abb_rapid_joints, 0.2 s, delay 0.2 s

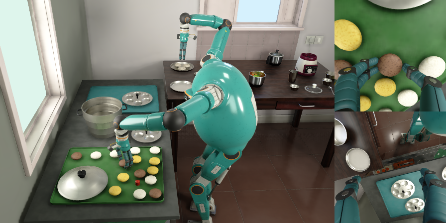R joints 75 134 -26 127 -42 99 122, 245 -365 331, 0 0 -100, 0 100 0, 126, tips 0 -75 146, 12 74 147, -12 74 147. L joints 80 93 -79 102 -84 69 -16, 444 437 27, -1 0 -100, 73 -68 -1, 51, tips 0 34 146, 12 -34 147, -12 -34 147. Torso joints 441. Base. Camera 52 1617 1046, 13 -85 -51, -99 -16 2
T_ROB_R: MoveAbsJ [75.1,134.1,-26.0,126.8,-42.1,99.1,121.7], vmax, fine, tool0;
T_ROB_R: g_MoveTo 126.1;
T_ROB_R: Set_thumb [0.0,-74.9,145.6];
T_ROB_R: Set_index [11.5,73.6,146.7];
T_ROB_R: Set_middle [-11.5,73.6,146.7];
T_ROB_L: MoveAbsJ [80.4,93.5,-78.8,101.6,-84.2,69.4,-16.5], vmax, fine, tool0;
T_ROB_L: g_MoveTo 50.7;
T_ROB_L: Set_thumb [0.0,34.1,145.7];
T_ROB_L: Set_index [11.5,-33.7,146.5];
T_ROB_L: Set_middle [-11.5,-33.6,146.8];
Set_torso [440.8];
Set_base [0.0,0.0,0.0];

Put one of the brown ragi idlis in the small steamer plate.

T_ROB_L: MoveAbsJ [80.5,93.5,-78.7,101.6,-84.1,69.5,-16.5], vmax, fine, tool0;
T_ROB_L: g_MoveTo 33.4;
T_ROB_L: Set_thumb [0.0,30.1,145.5];
T_ROB_L: Set_index [11.5,-30.2,145.6];
T_ROB_L: Set_middle [-11.5,-29.4,145.7];
Set_base [0.0,-0.2,0.0];
